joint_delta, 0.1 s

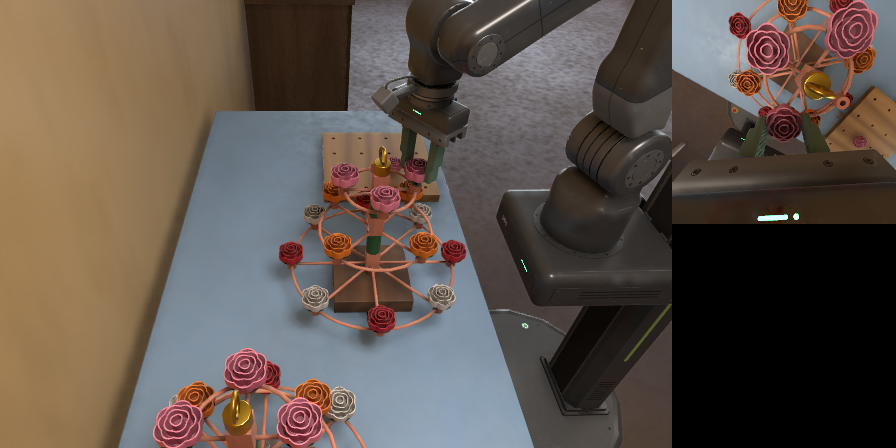R joints -19 13 104 0 64 -19, 407 51 280, -1 0 -100, 62 -79 0, 41. Torso joints 467. Base. Camera 571 662 727, -4 -73 -68, -100 4 2

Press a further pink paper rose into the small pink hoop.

R500507508500485500492 B500500500
